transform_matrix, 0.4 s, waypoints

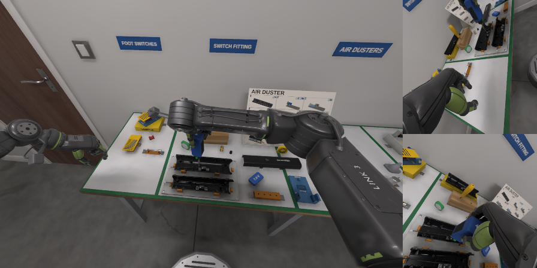R 491 58 218, 0 -2 -100, 96 -27 1, 35, tips 15 20 124, 20 70 126, 3 71 125, -13 67 120, -28 88 110. L 420 442 146, 0 1 -100, -63 77 1, 18, tips 15 -24 124, 15 -70 125, 6 -43 74, -10 -40 66, -22 -39 60. Base. Camera 102 10 636, 71 5 -70, 7 -100 0
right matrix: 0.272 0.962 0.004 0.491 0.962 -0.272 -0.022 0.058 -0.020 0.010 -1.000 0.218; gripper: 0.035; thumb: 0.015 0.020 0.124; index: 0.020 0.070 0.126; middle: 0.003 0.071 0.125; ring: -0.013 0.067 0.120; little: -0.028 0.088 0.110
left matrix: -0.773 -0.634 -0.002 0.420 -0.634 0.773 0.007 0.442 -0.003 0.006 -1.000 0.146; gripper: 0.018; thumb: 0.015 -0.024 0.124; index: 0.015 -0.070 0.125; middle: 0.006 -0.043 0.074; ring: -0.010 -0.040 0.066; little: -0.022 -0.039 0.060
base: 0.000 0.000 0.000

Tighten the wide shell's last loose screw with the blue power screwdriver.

right matrix: 0.272 0.962 -0.001 0.490 0.962 -0.271 -0.025 0.057 -0.024 0.006 -1.000 0.208; gripper: 0.021; thumb: 0.017 0.064 0.106; index: 0.020 0.047 0.118; middle: 0.004 0.059 0.122; ring: -0.012 0.059 0.118; little: -0.028 0.089 0.110
left matrix: -0.773 -0.634 -0.003 0.420 -0.634 0.773 0.007 0.442 -0.002 0.007 -1.000 0.146; thumb: 0.015 -0.023 0.124
